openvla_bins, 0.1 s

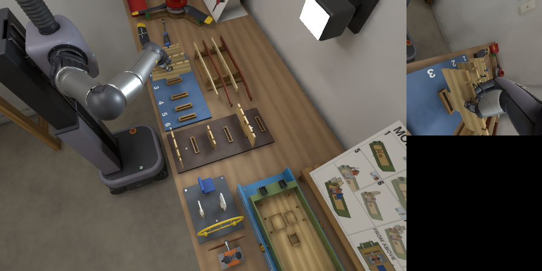R -150 -286 1007, 40 37 84, -37 -77 52, 1, tips 14 34 104, 18 49 103, 4 47 102, -10 55 102. Base. Camera 843, -4 -47 -88

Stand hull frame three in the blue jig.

128 129 129 126 129 128 2 128 128 128 128 128 128 128 128 128 128 128 128 128 128 128
